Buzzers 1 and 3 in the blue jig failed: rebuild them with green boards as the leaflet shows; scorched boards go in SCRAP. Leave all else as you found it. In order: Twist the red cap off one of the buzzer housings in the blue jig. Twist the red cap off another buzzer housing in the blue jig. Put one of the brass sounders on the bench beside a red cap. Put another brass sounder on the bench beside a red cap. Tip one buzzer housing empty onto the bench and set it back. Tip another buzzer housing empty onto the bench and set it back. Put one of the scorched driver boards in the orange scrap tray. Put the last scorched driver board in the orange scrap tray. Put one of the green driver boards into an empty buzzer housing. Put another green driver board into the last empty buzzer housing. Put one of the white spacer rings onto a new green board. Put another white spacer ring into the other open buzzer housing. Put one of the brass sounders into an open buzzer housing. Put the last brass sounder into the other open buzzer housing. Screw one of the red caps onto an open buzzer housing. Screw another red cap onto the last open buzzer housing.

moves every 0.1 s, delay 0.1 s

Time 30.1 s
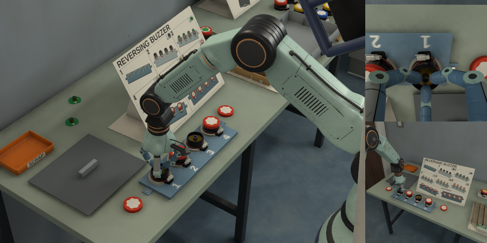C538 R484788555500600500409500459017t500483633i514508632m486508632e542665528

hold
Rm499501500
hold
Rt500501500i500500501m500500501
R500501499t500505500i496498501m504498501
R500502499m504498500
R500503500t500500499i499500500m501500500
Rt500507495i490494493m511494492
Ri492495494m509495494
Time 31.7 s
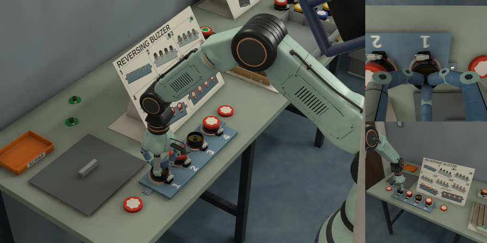C538 R484783555500600500409499459008t500488632i511505632m490507632e544662527

R481480473501501500500t500507495i491496493m508494493
R473490462i492497494m507495494
R469496457t500506496i492497495m506495495
R472506461i493497495
R477516467t500505496
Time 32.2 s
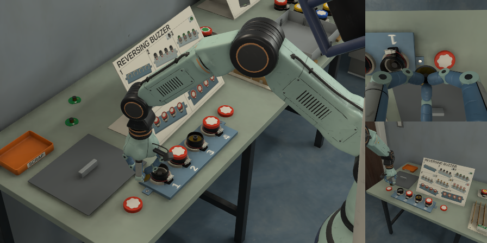C538 R472778538500600501409500459008t500488632i510505632m490507632e540662519

R483524478
R492530490
R499528498t500506496i492497495
R500522500
R500513500
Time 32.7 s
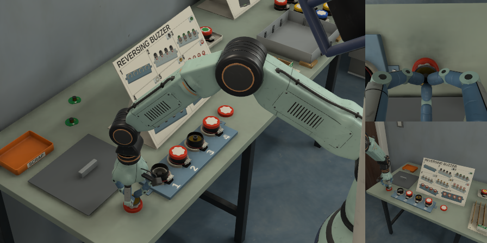C538 R467791530500600501409500459008t500487632i510505632m490507632e532672515

R500505500
hold
Rt500507496i491496494m508494494
Rt500507495i490496493m508493493
Rt500504498i495498497m504497497
Rt500499500i501500500m499500500
Rt500497500i502501500m498501500
Rt500495500i504502500m496502500
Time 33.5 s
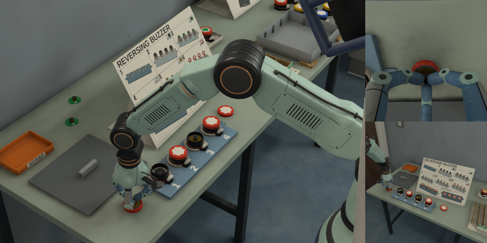C538 R466794530500600501409500459010t500487632i511506632m490507632e531674515

Rt500494500i507504500m493504500
hold
Ri503502501m496502501
Ri501501501m499500501
Rt500499501
hold
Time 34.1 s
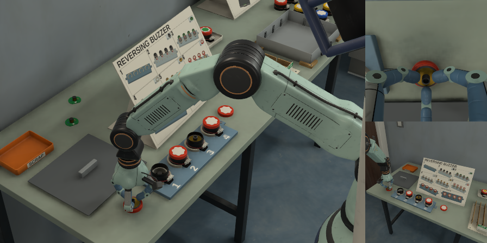C538 R467794530500600500409500459024t500480633i517510633m483510633e531674515

hold
R500486501t500501500
R502472502t500504498i495497497m505497497
R507464510t500503500i498499500m502499500
R514465519t500504498i494497497m506496497
R521476530500500499500t500499501i501500501m499500501
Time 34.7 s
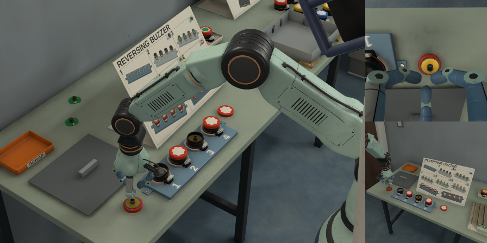C538 R468782533499600501409500459018t500483632i514508632m486508632e535667515

R526489537t500500501i501500501
R529497540t500499501m498501502
R529500540
R529500541
R529500541
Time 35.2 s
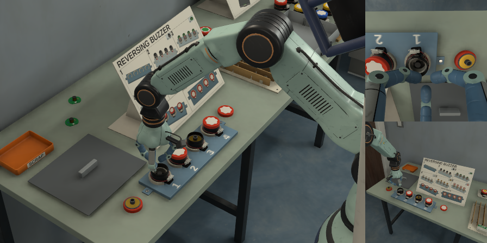C538 R483777553500600500409500459018t500483633i514508632m485508633e544660524

R529500540500500499500
R528500539
R528500540
R529500540
R528500538500499500500
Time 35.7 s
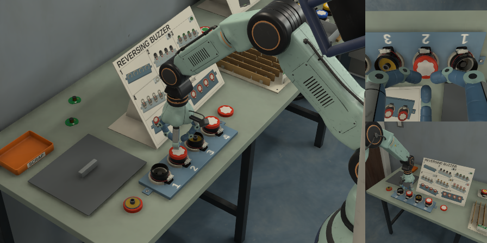C538 R498777576500600500409500459018t500483633i514508632m485508633e552658534

R524501534
R519506527
R514511520
R508514511
R503514504
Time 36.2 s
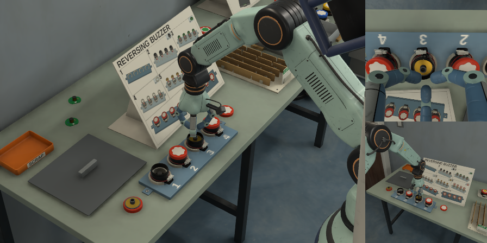C538 R509780591500600500409500458018t500483633i514508632m485508633e557661543

R500509501
hold
hold
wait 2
R500501500
R501502500
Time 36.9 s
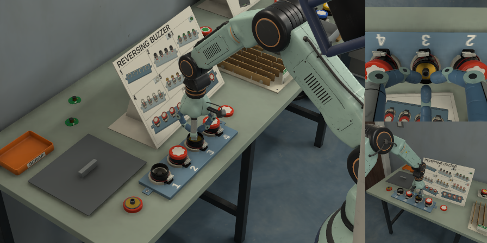C538 R509783591500600500409500458018t500483633i514508632m485508633e556663545

R501503500
R500504500
R500505500
R500506500
R500506500
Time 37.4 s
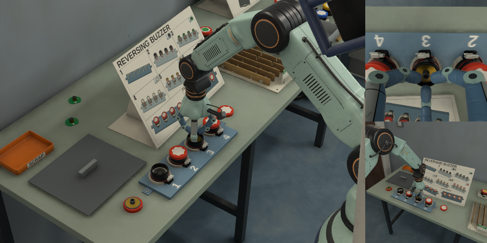C538 R509786591500600500409500458018t500483633i514508632m485508633e555664545

R500506500
R500506500
R500505500
R500500500
hold
Ri500501501m499501500
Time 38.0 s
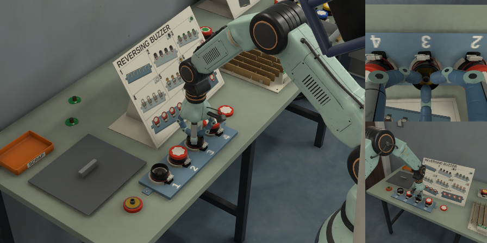C538 R509788591500600500409500458017t500483632i514508632m486508632e555665546

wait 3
R500501500t500505500i496498500m504498500
R500502500
Rt500505500i496498500m504498500
Rt500503498i496497497m504497497
Rt500504497i495496496m505497496
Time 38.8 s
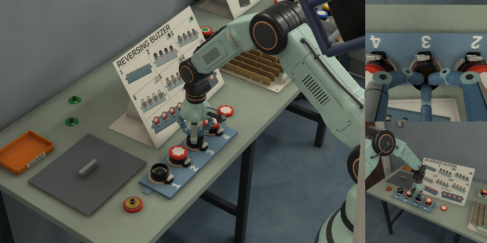C538 R510788591500600500409500458009t500488633i510507632m489506632e555665546

Rt500503498i496497497m504497497
R500501500t500504498i495497497m505497497
Ri494496497
R500499500t500505497i493496496m506496496
R500486501i493495495m507496496
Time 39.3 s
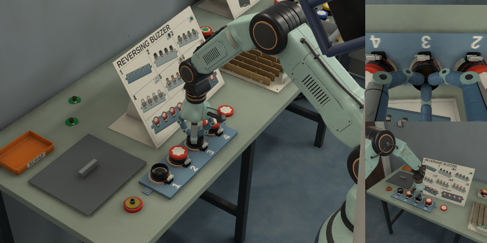C538 R510788591500600500409500458009t500488632i510506632m489506632e555666546

R502474504t500506496i492495494m507496495
R511474518i491495493m508495494
R520482533t500507496i490495493
R525492542t500507495i490495492m509494493
R526497545i490495493m508494494
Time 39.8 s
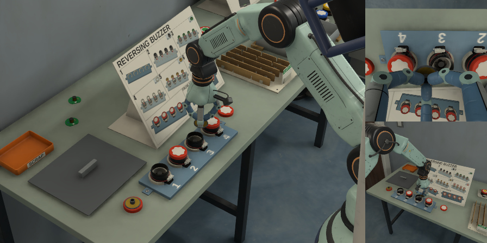C538 R515778601500600500409500458008t500488633i510505632m490507632e560662547

R526500546500501499500t500506496i490496493
R527500546i491496494
R527500546m507495495
R526502545
R522511539m506495495
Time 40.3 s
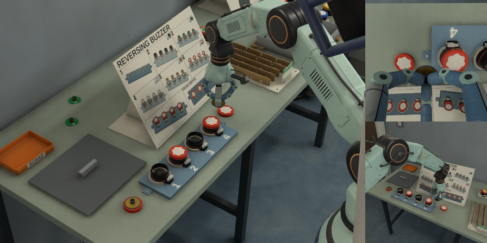C538 R531778629500600499409500459008t500488632i510506632m490507632e568673562

R517521529i492497494
R509528517t500505496
R503530506
R500524500
R499518499
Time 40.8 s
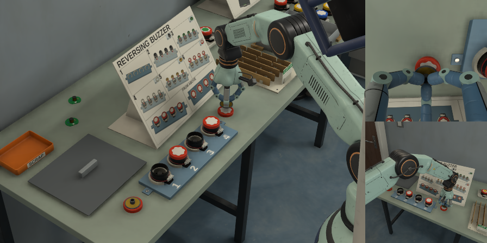C538 R536790637501600499409500459008t500488632i510506632m490506632e569684569

R499510500
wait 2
Rt500506496i490496493m507494494
Rt500505497i493497495m506495496
Rt500502499i497499498m502498498
R500500500t500499500i501501500m499501500
Rt500496500i503502500m497502500
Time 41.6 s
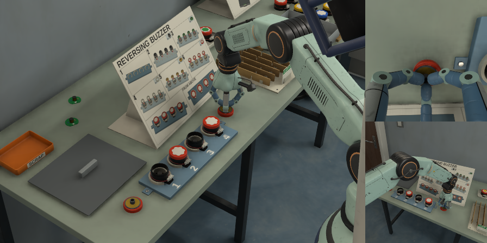C538 R535793637501600500409501459008t500488632i510506632m490506632e568687569

Rt500494500i505503500m495503500
Rt500494500i506503500m494503500
Rt500496500
Ri503502500
hold
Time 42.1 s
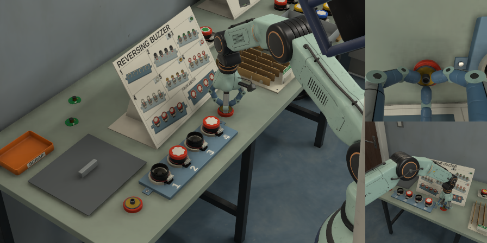C538 R535793637501600500409501459023t500481632i517509632m483510632e568687569

hold
R500498500
R501487500
R501475500
R500470500
R500474499
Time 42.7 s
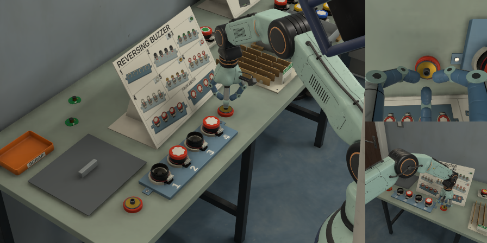C538 R536785637500600500409500459024t500481632i517510632m483510632e569681568

R500485500
hold
R500500500
hold
Rt500489506i492495502m508495502
Rt500470510
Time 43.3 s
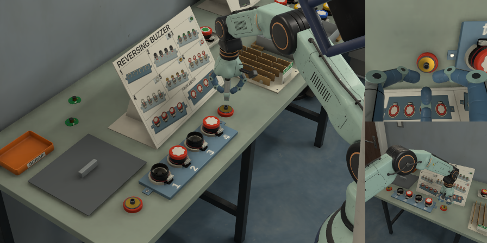C538 R536781637501600500409500459024t500481632i517510632m483510632e570679567

Rt500471509i492495502m508495502
Rt500480504i491495501m508495501
Rt500492501i492496501m505497502
Rt500497501i495498503m502499504
Ri499500504m499501505
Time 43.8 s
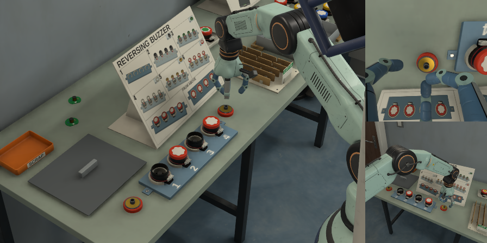C538 R536781637501600500409500459028t500449643i506503636m493503636e570679567

Ri501501505m498502505
Ri503502505m497503505
Rt500499500i504503505m496503505
Rt500496501i504503504
Rt500493502m498501502
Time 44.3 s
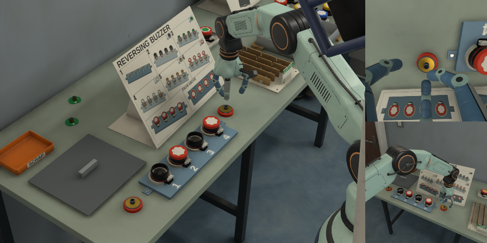C538 R536781637501600500409500459036t500447644i509506645m488507645e570679567

Rt500492502
R499499498501500501500t500495502i501500501
R494493489505497502500
R488486479511494503500
R483481468515492505500
R480481461516491506500
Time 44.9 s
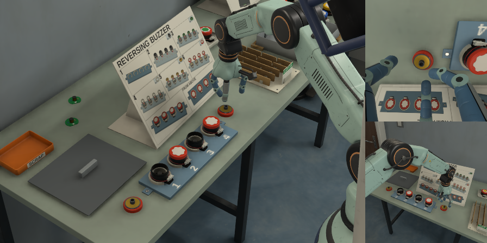C538 R532777631496599511411502454045t500439647i512507647m487508646e569664557

R480485462516490508500
R481491463516489509500
R484497466517489511500
R486500471518489512500
R483503468517488514500
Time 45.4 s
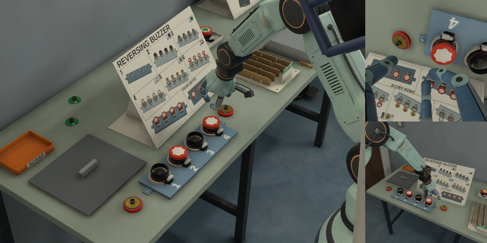C538 R522771612475588539421505439044t500439647i512507647m487508646e570648540

R480505463515488515500
R477505459514487517500
R479505461514488518500
R483505469512490519500
R487507476510491519500
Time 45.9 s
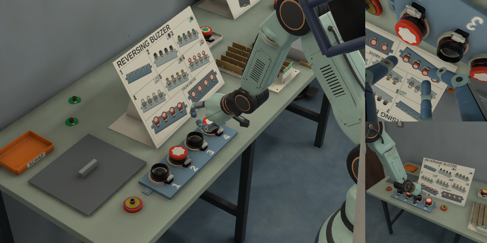C538 R512772595445566552434504425044t500439647i512507647m487508646e566649538

R489512481506493512500
R491517485502496505500
R494518492500498501500
R498516497
R500509500
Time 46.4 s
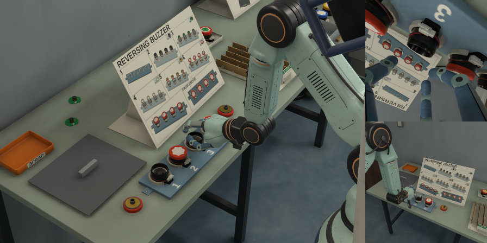C538 R506779585430550551442500419044t500439647i512507647m487508646e557661544

R500503500
R500501500
hold
R500502501t500499500
R501510502
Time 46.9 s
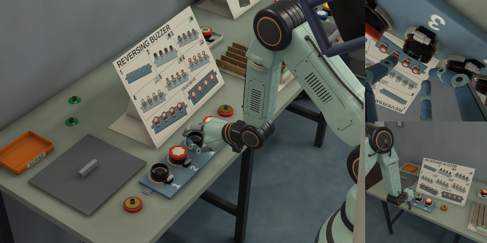C538 R506781585430550550442500419044t500439647i512507647m487508646e557662545

R502519502
R503519502
R502514502
R501507502
hold
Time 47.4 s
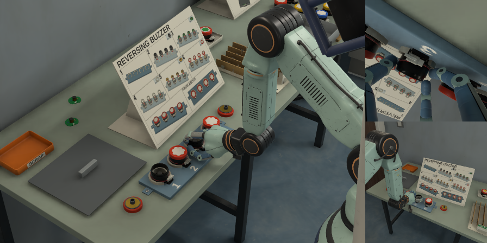C538 R507788586430550550442500419044t500438647i511507646m487508646e554669549

Ri502499500
R500500500i504498501
Rt500510500i503498500m503499500
Ri502499500
Rt500510500i499496500
Rt500511500m502498500
Rt500511500i500494500m502498500
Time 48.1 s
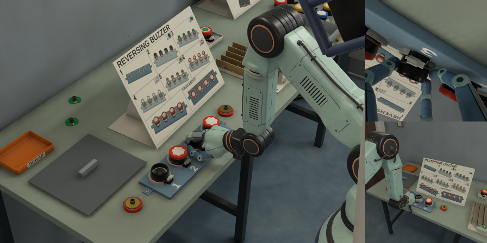C538 R507788586430550551442500419040t500443647i510508646m489507646e554670549

Ri500494500m502498500
Rm502498500
Rm502498500
hold
Rm502497500
hold
Rm503496499
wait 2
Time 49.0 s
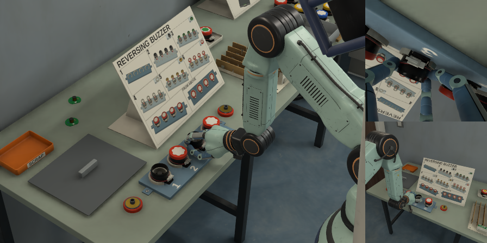C538 R507788586430550551442500419036t500444647i509507647m491505648e554670549

R499497500
R499491500
R499483500
R501476502m500498499
R507471510498502502500m499498499
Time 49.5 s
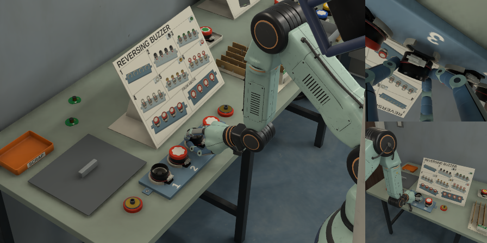C538 R507783586430550550442500419036t500444647i511507648m492506648e556666547

R512469518495506504500m498497499
R513478521489513508500m498495499
R513488521483520511500m500494498
R516493526480523513500m502493498
R520493532480524514500
